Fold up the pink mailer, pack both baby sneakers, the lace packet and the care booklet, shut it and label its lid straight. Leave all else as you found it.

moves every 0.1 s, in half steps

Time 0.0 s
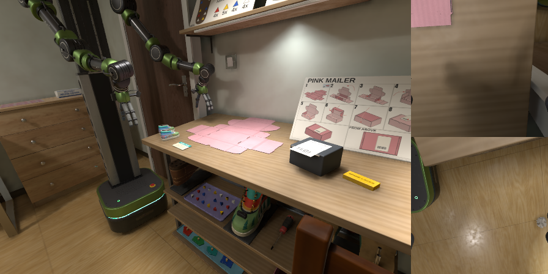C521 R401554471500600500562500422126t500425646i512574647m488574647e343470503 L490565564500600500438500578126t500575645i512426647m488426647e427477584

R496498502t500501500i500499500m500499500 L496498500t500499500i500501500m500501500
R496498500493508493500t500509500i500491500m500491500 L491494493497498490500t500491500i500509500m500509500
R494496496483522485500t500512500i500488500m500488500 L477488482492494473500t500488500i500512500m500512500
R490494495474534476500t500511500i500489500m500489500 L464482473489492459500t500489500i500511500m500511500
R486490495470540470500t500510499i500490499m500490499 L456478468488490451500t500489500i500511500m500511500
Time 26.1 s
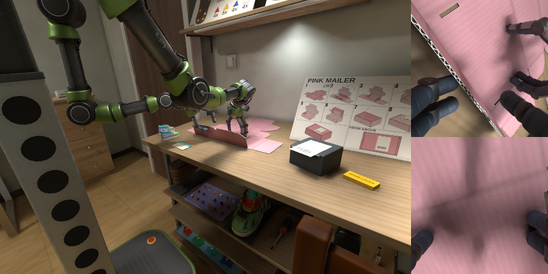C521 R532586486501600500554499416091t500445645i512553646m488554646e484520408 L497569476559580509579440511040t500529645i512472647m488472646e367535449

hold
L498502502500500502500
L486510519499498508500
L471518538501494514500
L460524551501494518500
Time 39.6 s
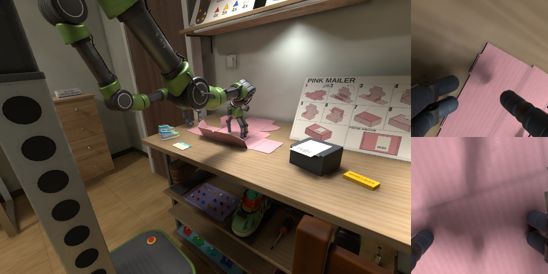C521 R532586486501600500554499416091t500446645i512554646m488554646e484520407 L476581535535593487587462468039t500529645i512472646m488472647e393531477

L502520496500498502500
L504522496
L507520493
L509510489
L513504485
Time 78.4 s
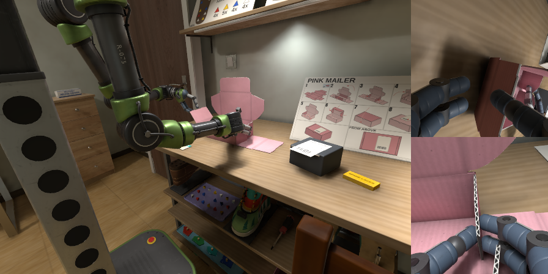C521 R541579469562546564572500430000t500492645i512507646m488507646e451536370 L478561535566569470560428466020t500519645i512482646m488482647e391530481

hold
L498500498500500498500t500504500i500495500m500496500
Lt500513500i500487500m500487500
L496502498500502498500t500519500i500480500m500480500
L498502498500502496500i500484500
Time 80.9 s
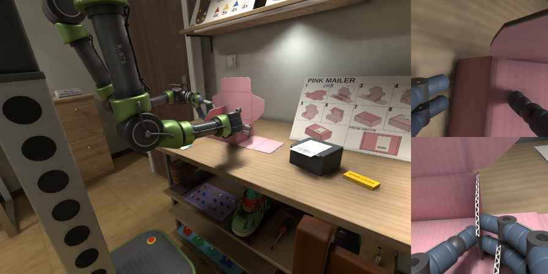C521 R541579469562546563572500430000t500492645i512508647m488507646e451536370 L503567513568573490557439445057t500536645i512462646m488462647e393533469

L537502459532494507500t500504501
L537510461533492509500
L531522466533492511500t500504501
L520526476533490511500t500503500
L509520487523492508500
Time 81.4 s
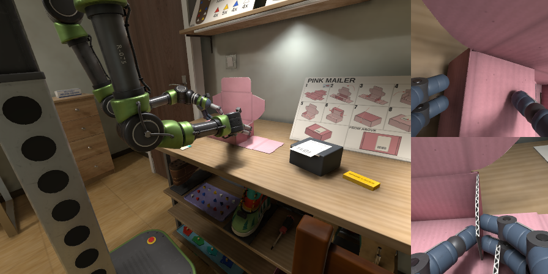C521 R541579468562546563571500430000t500492645i512507647m488507646e451536370 L509570506563577510564456436061t500541646i512462646m488462647e392534462

hold
hold
Lt500499500
Lt500498500
L498502500502500500500t500496500i500504500m500504500
Ri500488494 L500512506516500503500t500488500i500512500m500512500
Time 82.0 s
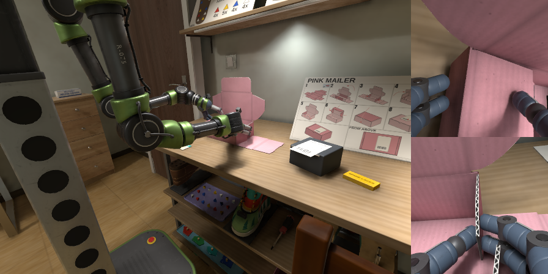C521 R541579468562546563571500430000t500492645i512507647m488507646e451536370 L510571506561577516566461435060t500541646i512464646m488464647e392534461

L499524512532500507500m500512500
L499530512543498509500t500488500i500512500m500512500
L495530510547496510500t500502499i500512500m500499499
L494526506548494506500i500512500
L494522506546494502500t500498500i500501500m500502500
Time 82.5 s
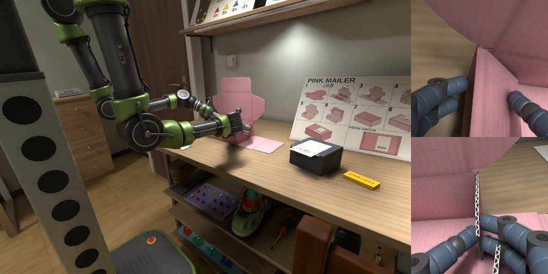C521 R541579468562546563571500430000t500492645i512507646m488507646e451536370 L509577509557571542569488428042t500536645i512482647m488471646e390535459

L494516502540496499500t500490499i500499499m500508499
L496514502532498497500
L496510502
L498508502510500499500t500493499i500502500m500504500
L498508502508500505500t500493499i500503500m500504500
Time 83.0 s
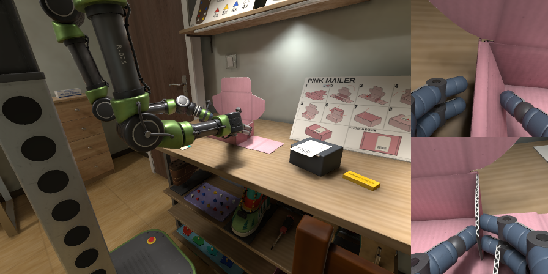C521 R541579469562546563571500430000t500492645i512507646m488507646e451536370 L509580509557561555569500428029t500527645i512480646m488480646e386535456

L500510502509500509500t500493498i500504499m500505499
L500512502511500511500t500492499i500505499m500505499
L498512502511500511500t500492499i500505499m500505499
L496512504507500509500t500492499i500505499m500505499
L496510504t500491498i500504499m500504499
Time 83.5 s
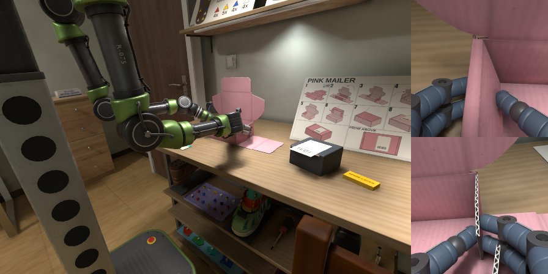C521 R541579468562546563571500430000t500492645i512507646m488507646e451536370 L509581509553561559569509428019t500523644i512485645m488487644e388535456

Li500505498m500504499
Lt500490497
Lt500489497i500506498m500504499
hold
L494512506502498504500t500488496i500507498m500505498
L494514506504498504500t500487496m500506498
Li500508497
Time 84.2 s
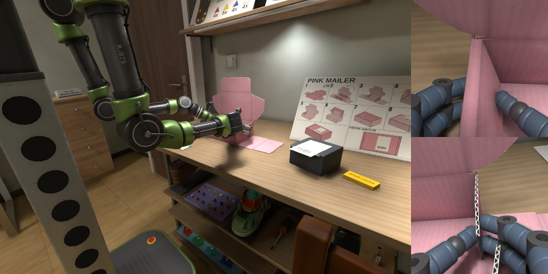C521 R541579468562546563571500430000t500492645i512507646m488507646e451536370 L509581510552560560569511429018t500522644i512486645m488488644e388535456

L494512504t500486496i500509497m500507498
L494506504500500502500t500485495i500510496m500507497
L494502502496500500500t500484495m500508497
L494498502492500495500t500483494i500511495
L494496502489500491500m500509496
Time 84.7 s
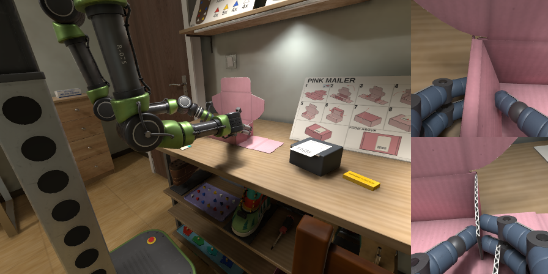C521 R541579469562546563571500430000t500492645i512507646m488507646e451536370 L509581509553561558569508428017t500522643i512486645m488488645e388535456

L494494504485500485500t500482493i500512495m500510495
L496492504481500482500t500480493i500514495m500513495
L498492504481500480500
L498492502483500483500t500479492i500513495m500514495
L498494502489500487500t500480492i500514495m500516494
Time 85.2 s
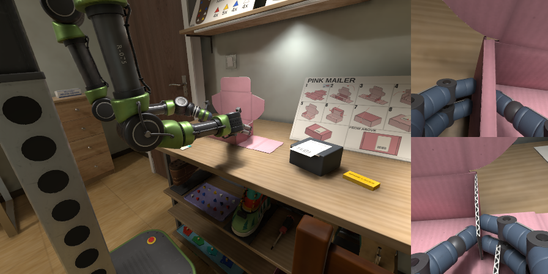C521 R541579469562546563571500430000t500492645i512507646m488507646e451536370 L508580510560562551569491429010t500517643i512490644m488489644e386535456

Ri500487493m500492497 L498494500493500491500t500481492i500514495m500517493
Lt500484493i500514494m500518492
Lt500483492i500515494m500519491
Lt500482491m500520491
Lt500481491i500516493m500521491
hold
Lt500482491i500514493m500520490
L500500496506500504500t500485493i500512495m500517492
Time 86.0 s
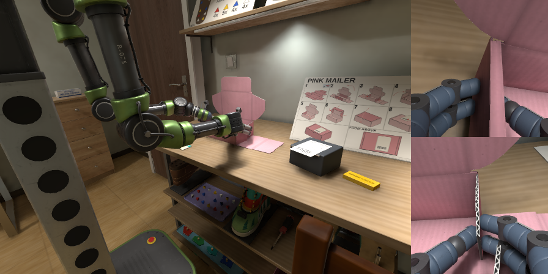C521 R541579469562546564572500430000t500492645i512507646m488507646e451536370 L508579510562561549569487429003t500513642i512493644m488491645e385535456

L502504496513500511500t500487495i500510496m500515493
L502510494517500515500t500488495i500509496m500514493
L502516496517500517500t500490496i500508496m500513494
L502518496513500513500m500512495
L500524498509500511500t500491497m500511495
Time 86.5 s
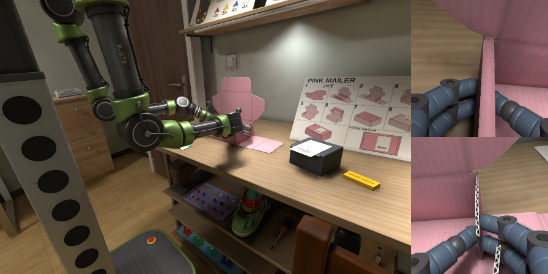C521 R541579469562546563571500430000t500492645i512507646m488507646e452536370 L509581510556561556570501428004t500513643i512492644m488492644e387535456

L500532500507500509500t500492497
L500536502t500490496i500508497m500507497
L500538502506498504500
Li500507498
Lt500491497
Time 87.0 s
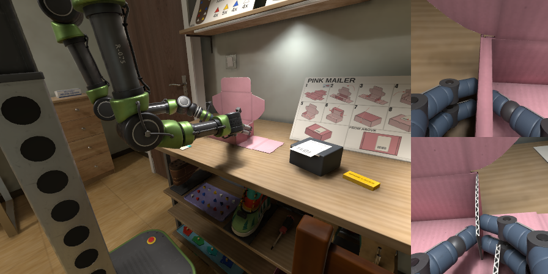C521 R541579469562546563571500430000t500492645i512507646m488507646e452536371 L509581510555562556569505427004t500513643i512492644m488493644e388535457

hold
hold
hold
R500502500494500504500t500509496i500490495m500494498
R500498502489500509500t500503499i500497499m500498500
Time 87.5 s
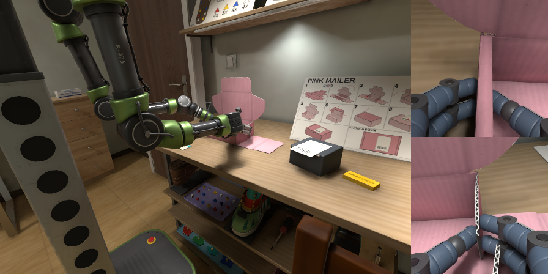C521 R541579468562547563571500430000t500492645i512507646m488507646e452536371 L508582510554563556568505427004t500514643i512491645m488492644e389535457

R502492502483498515500t500499500i500501500m500501500
R504484502480498520500t500498500i500502500m500502500
R504472500480500522500t500497499i500503499m500503499
R504462500480500524500t500496499i500504499m500504499
R500462502482502529500t500488500i500512500m500512500
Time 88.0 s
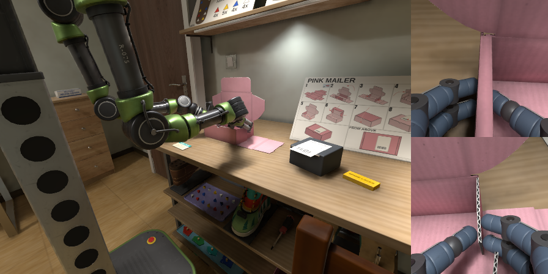C521 R541575468555562557572500430004t500489645i512510646m488510646e455535373 L508582510554563556568505427004t500514643i512491645m488492644e389535457

R499462508485502531500t500483501i500517501m500519500
R495464510487504533500m500517500
R495466512491504535500t500491500m500510500
R493468507491506535500m500503500
R494470502493506536500
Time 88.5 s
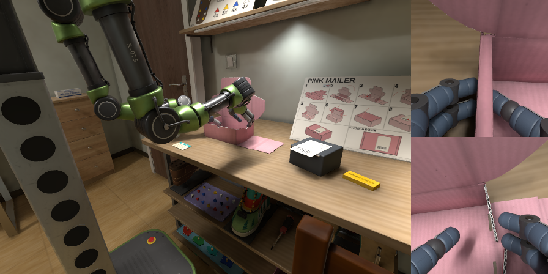C521 R539566469536580548568512428040t500471645i512527647m488529646e463534379 L508582510554563556568505427004t500514643i512492645m488493644e389535457

R493474493493506536500
R493478487493506538500
R495484484493508538500
R496492478491508537500
R498498474489510535500
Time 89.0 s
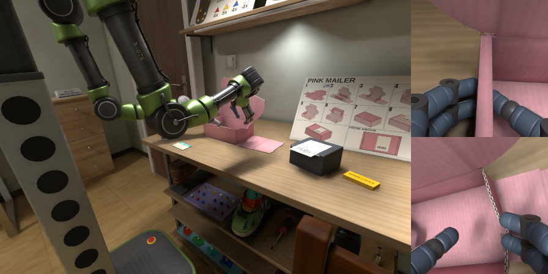C521 R536562466515589542558526423040t500471645i512528647m488528646e469533382 L508582510554563556568505427004t500514643i512492645m488493644e389535457

R498500474489510533500
R499502482492506523500
hold
hold
hold
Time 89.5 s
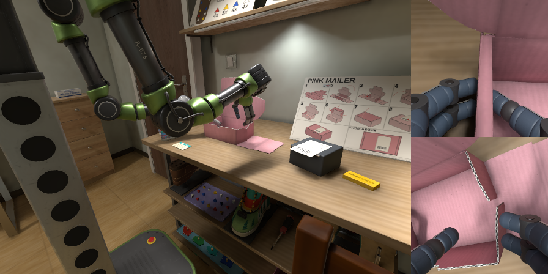C521 R536561462502593537551531420040t500471645i512528647m488528646e472532383 L508582510554563556568505427004t500514643i512491645m488492644e389535457

hold
hold
R504504504
R506504504
hold
R504504502
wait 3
R502502504502500502500
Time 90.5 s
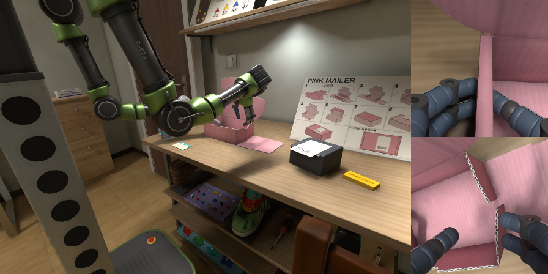C521 R536562462502593537551531420040t500471645i512528647m488528646e472532383 L508582510554563556568505427004t500514643i512492645m488492644e389535457

R502508504502500504500
R499546508495502508500
R499582512489502511500
R490576525487496513500
R485540537487490515500
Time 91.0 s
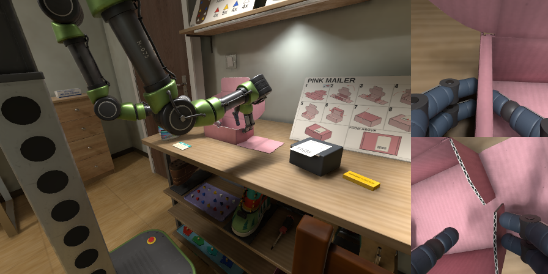C521 R535572464496594533549531418040t500471645i512528647m488528646e474531385 L509582510554563556568505427004t500514643i512491645m488492644e389535457

R472512544487482515500
R465504541485478517500
R457504533482476519500
R454504524482476519500
R457504513483478517500m500498500
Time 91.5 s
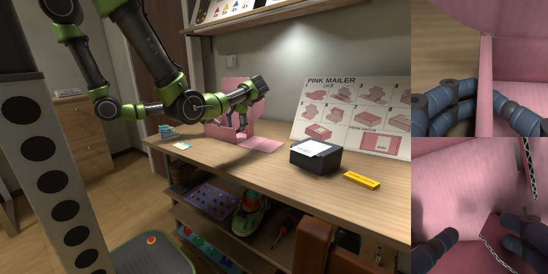C521 R527574471480596520558528423041t500471645i512528647m488530647e481527393 L509582510554563556568505427004t500514643i512491645m488492644e389535457

R461504505487482515500
R472502500491486511500m500497500
R484502499
R512500499504502496500m500497500
R540500499511510489500
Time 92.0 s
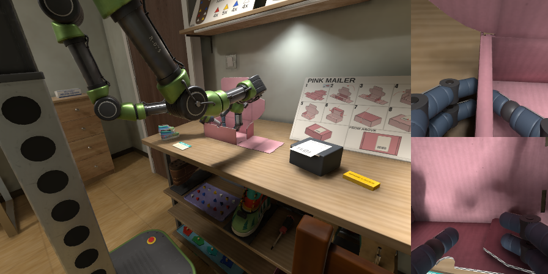C521 R521574471473595512563528427040t500471645i512528647m488528647e482526396 L509582510554563556568505427004t500514643i512492645m488493644e389535457

R563500489515516483500
R568494477515518483500
R559458469515514489500
R549422466514506497500m500501500
R557416458512506501500
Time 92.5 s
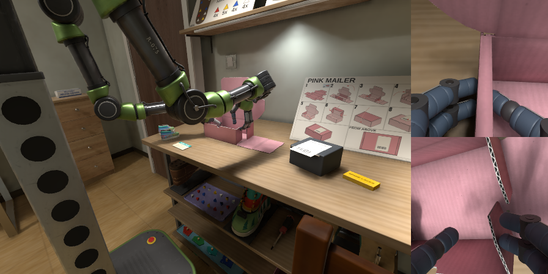C521 R534567467483595526558531424039t500471645i512528647m488526647e482527391 L509582510554563556568505427004t500514643i512492645m488493644e389535457

R577438446508510503500m500502500
R591470437504516502500
R600496432502520502500m500501500
R600520434502522504500
R597540436502524504500
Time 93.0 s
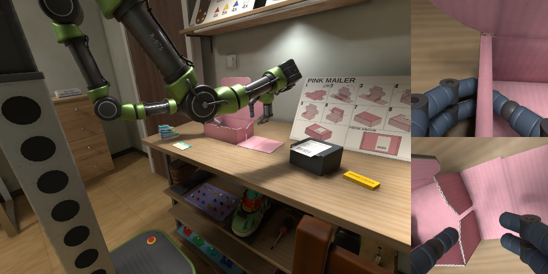C521 R551559454485594532549535420040t500471645i512528647m488528647e491524387 L509582510554563556568505427004t500514643i512492645m488492644e389535457

R589560441502524504500
R579576446500524504500
R559592459500522504500
R542598471498520504500
R521574484
